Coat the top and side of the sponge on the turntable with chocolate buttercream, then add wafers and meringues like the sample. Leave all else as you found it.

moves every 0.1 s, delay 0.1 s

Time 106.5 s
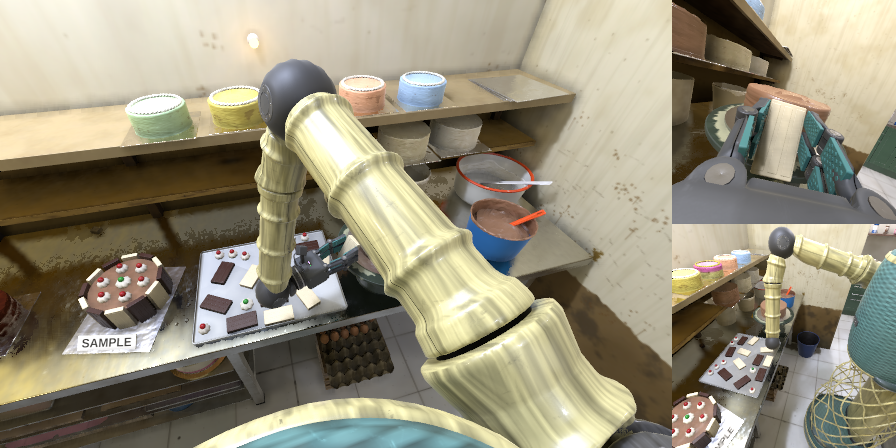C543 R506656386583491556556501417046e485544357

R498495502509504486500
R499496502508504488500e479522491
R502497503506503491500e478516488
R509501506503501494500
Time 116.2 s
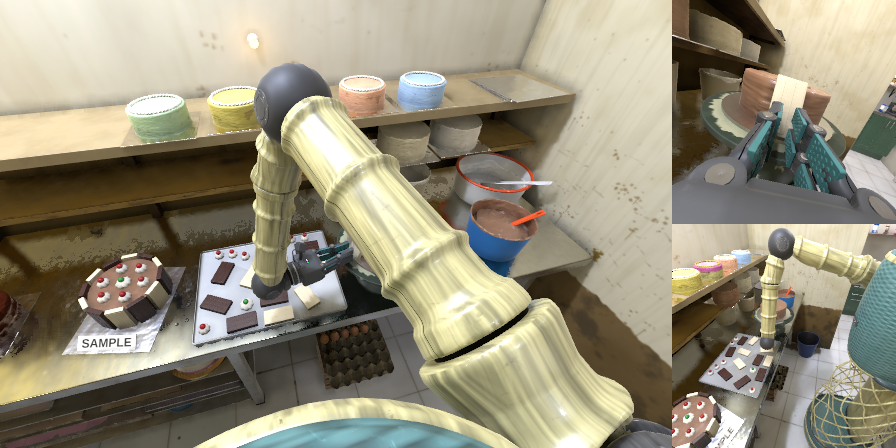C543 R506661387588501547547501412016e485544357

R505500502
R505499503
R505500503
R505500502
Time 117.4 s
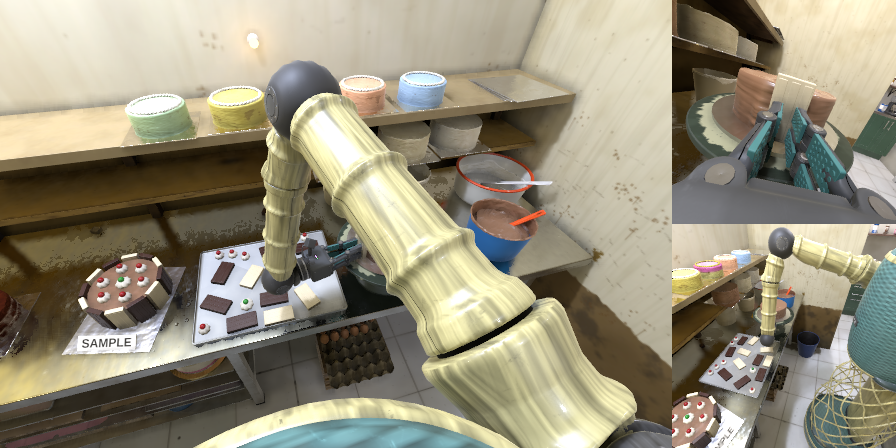C543 R511661390589501546546501411016e488544358

hold
R488497495500499501500
R475494492499498502506
R469492496496496505500
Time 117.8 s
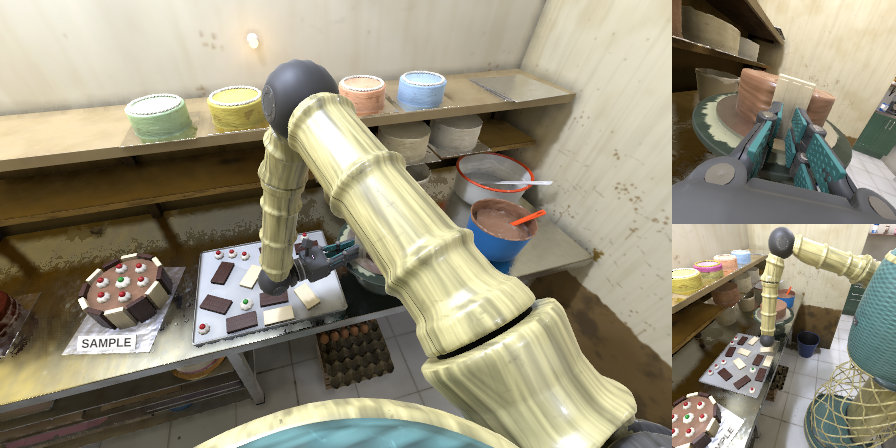C543 R508660389588502547547501412016e487543358

R466493503494494509512
R467495510492492512500
R466496512491491513505
R465497512491491513500
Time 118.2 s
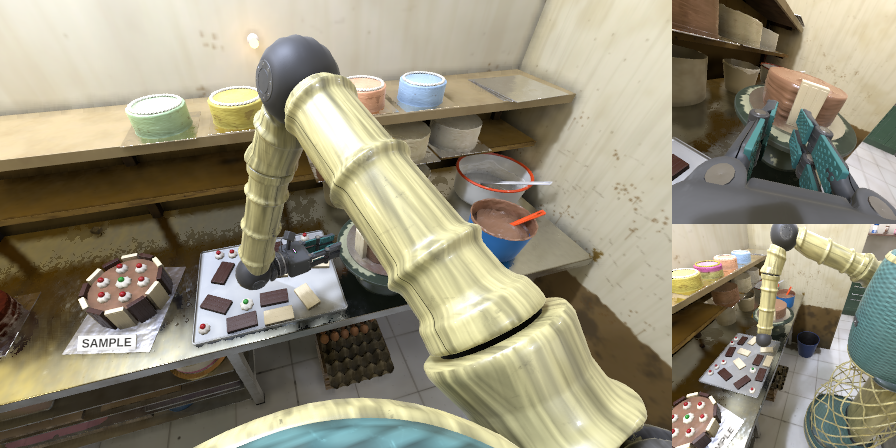C543 R493657391582519555556500417031e487536355

R464499511490490513505
R463500510489490513500
R464502509489490512504
R464504509489490512500
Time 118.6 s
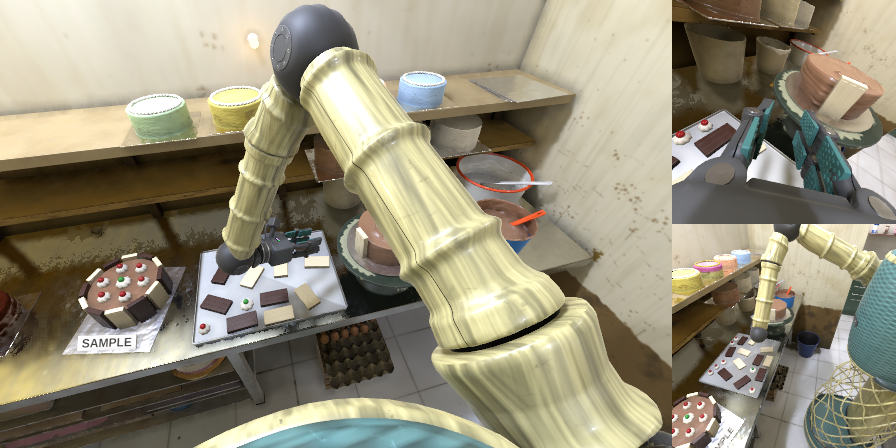C543 R477657396568542560567499426040e493528355

R463506508488490512504
R463507507487490512500
R464509506487490511503
R464510506487490511500
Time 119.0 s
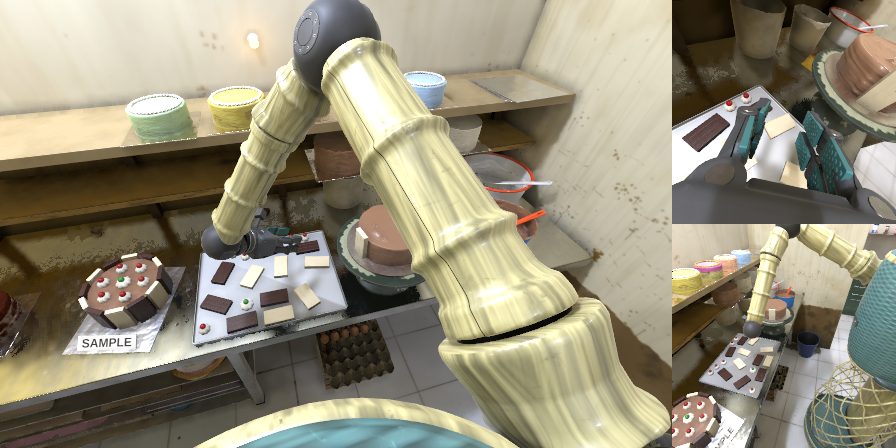C543 R461659399550563560577498436048e501526358

R463512505487491510500
R462514504487491510500
R462515503486490510504
R462516502486490509500
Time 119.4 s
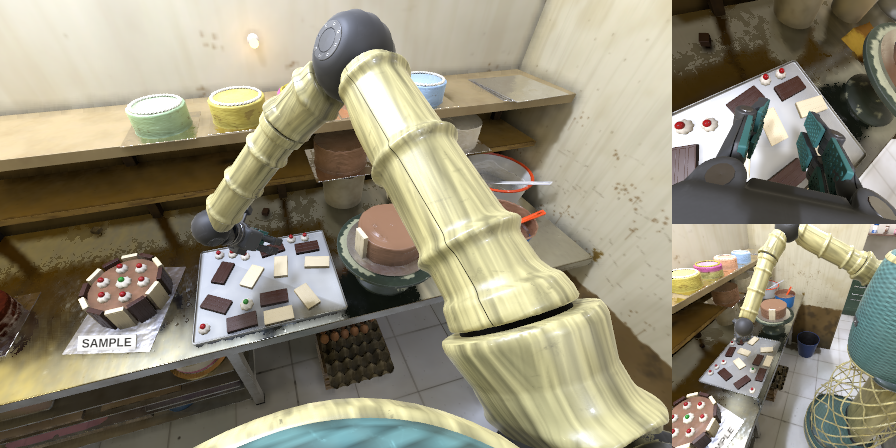C543 R444664400533579551585498448051e506530362

R463518502486490509500
R462520501486490508500
R462522500485490508503
R461523499485490507500
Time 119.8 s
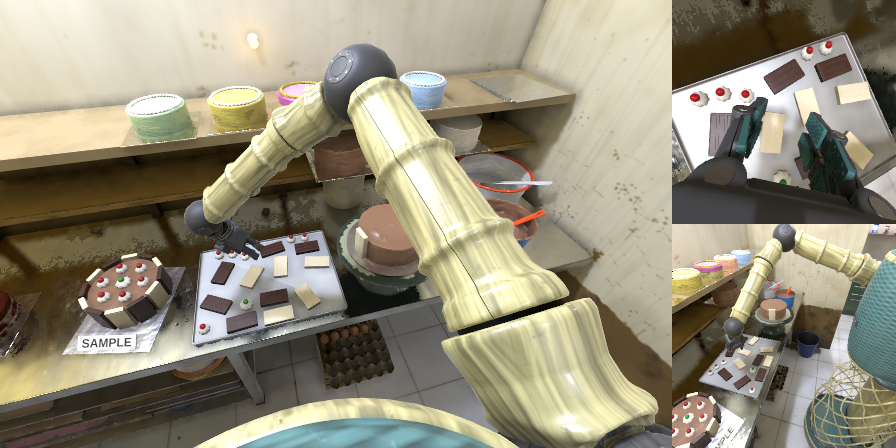C543 R427672401517592536592499462055e509541368

R462524498485490507500
R462526497484490507500
R463527497485491506500
R468524497487492505500
